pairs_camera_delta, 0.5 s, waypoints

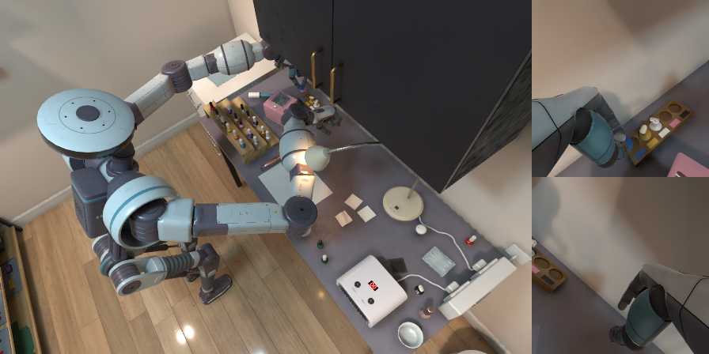R 306 -226 1519, 53 49 69, 74 -66 -9, 19, tips 21 31 153, 23 85 155, 8 55 93. L 180 -475 1697, 21 66 72, -94 34 -4, 0, tips 22 -42 153, 24 -69 155, 9 -55 79. Base. Camera 1339, -16 -50 -85

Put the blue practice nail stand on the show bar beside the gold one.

R: position x=+39 y=+99 z=-67 rotation rx=+1.4 ry=+7.2 rz=-0.6 grip=-1 thumb thumb_x=+0 thumb_y=+0 thumb_z=+0 index index_x=+0 index_y=+0 index_z=+0 middle middle_x=+0 middle_y=+0 middle_z=+0 | L: position x=+18 y=+30 z=+29 rotation rx=-0.1 ry=+0.3 rz=-0.1 grip=+1 thumb thumb_x=+1 thumb_y=-12 thumb_z=-3 index index_x=+2 index_y=+11 index_z=-4 middle middle_x=+0 middle_y=+1 middle_z=+1 | base forward=+0 left=+0 turn_left=+0.0
